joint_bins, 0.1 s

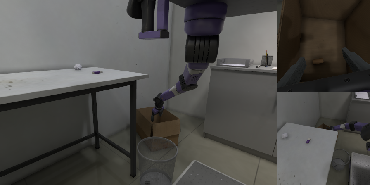R joints 65 60 -108 46 -128 36 -163, 840 -452 278, 35 -32 -88, -22 -94 26, 91. Torso joints 79. Camera 55 645 882, 66 -71 -26, -73 -68 1

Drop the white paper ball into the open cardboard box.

131 135 129 139 133 134 126 211 128
